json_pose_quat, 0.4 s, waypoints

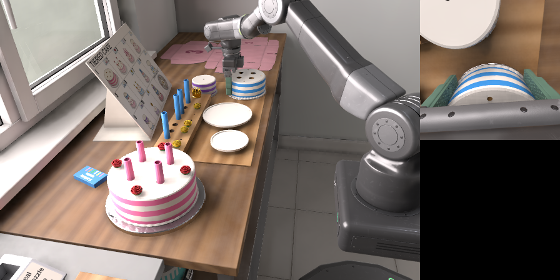R 540 -548 32, 0 0 -100, 1 -100 0, 110. Base. Camera 282 734 612, 23 -81 -53, -97 -24 -6
{"arm": {"position": [0.540, -0.548, 0.032], "rotation": [0.000, 1.000, 0.006, 0.001], "gripper": 0.110}, "base": [0.000, 0.000, 0.000]}

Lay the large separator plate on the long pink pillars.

{"arm": {"position": [0.526, -0.549, 0.035], "rotation": [0.000, 1.000, 0.005, 0.003]}, "base": [-0.001, 0.000, 0.000]}
